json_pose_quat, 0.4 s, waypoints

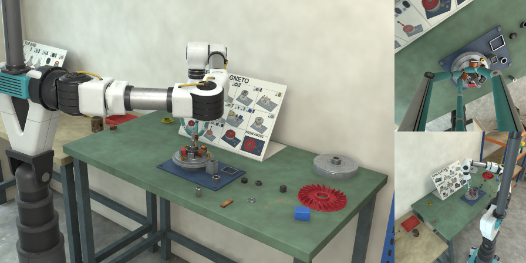R 463 -361 118, -7 -3 -100, -92 -38 7, 13, tips 0 -3 198, 17 8 199, -16 8 199. Base. Camera -922 -1222 791, 79 49 -38, 53 -85 1
{"arm": {"position": [0.463, -0.361, 0.118], "rotation": [0.031, 0.829, -0.557, -0.021], "gripper": 0.013, "thumb": [0.000, -0.003, 0.198], "index": [0.017, 0.008, 0.199], "middle": [-0.016, 0.008, 0.199]}, "base": [0.000, 0.000, 0.000]}

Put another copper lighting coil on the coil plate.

{"arm": {"position": [0.463, -0.361, 0.107], "rotation": [0.031, 0.829, -0.558, -0.020], "gripper": 0.000, "thumb": [0.000, 0.003, 0.196], "index": [0.003, 0.003, 0.195], "middle": [-0.002, 0.002, 0.194]}}
